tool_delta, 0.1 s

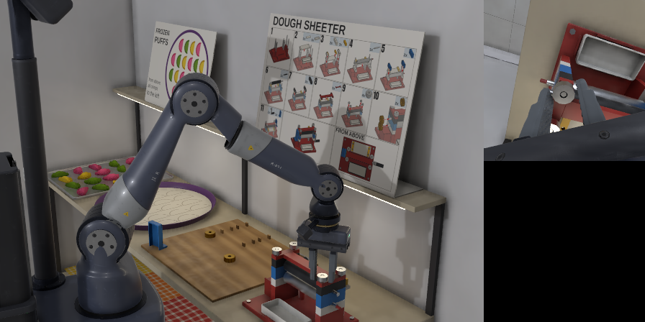R 183 709 1357, 0 100 0, -94 0 35, 31. Base. Camera 1669, 0 31 95, 100 0 0

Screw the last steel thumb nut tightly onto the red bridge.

R500500500500500500502 B500500500
